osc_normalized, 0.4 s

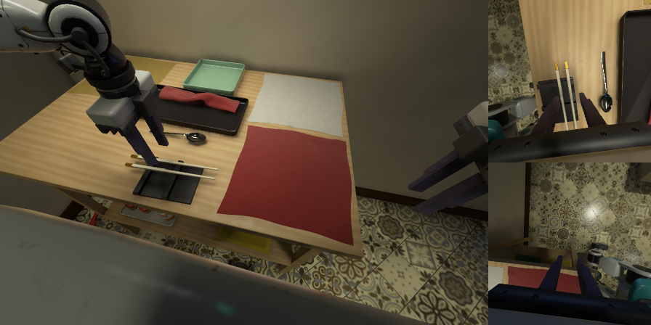R 372 -269 98, -1 0 -100, -100 0 1, 36. L 367 294 71, 0 0 -100, 100 7 0, 49. Base. Head 14 54. Camera 141 18 423, 56 14 -81, 25 -97 0

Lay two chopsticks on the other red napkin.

[0.000, 0.000, 0.000, 0.000, 0.000, 0.000, 0.44, -0.044, 0.007, -0.123, 0.000, 0.000, 0.000, 0.23, 0.000, 0.000, 0.000, 0.000, 0.000]
